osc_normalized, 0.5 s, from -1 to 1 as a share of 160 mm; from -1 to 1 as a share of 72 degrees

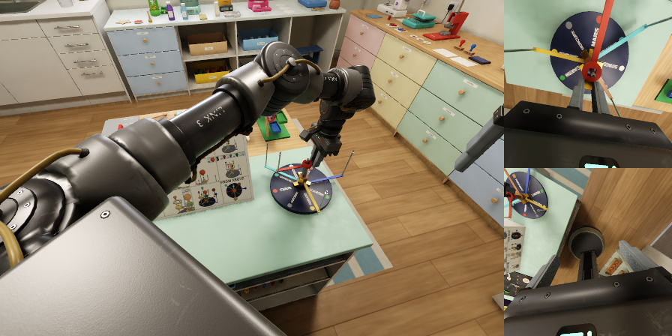R 441 -120 471, 0 0 -100, 0 -100 0, 110. L 655 180 142, -7 5 -100, 63 77 0, 15. Base. Head 36 48. Camera 114 46 682, 54 39 -74, 59 -81 0

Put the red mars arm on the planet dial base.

[0.000, 0.000, 0.000, 0.000, 0.000, 0.000, -1.00, -0.001, 0.004, -0.290, 0.000, 0.000, 0.000, 0.88, 0.000, 0.000, 0.000, 0.000, 0.000]
